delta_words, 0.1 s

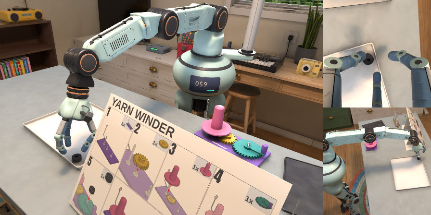R -246 446 570, -13 94 -31, -98 -17 -10, 51, tips 0 -33 146, 29 17 147, -29 16 147. Base. Camera 515, 2 47 88, 100 -4 0

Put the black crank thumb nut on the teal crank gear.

R down 6 away 1 ccw 1 open 1t500500500i500500500m500500499 B500500500
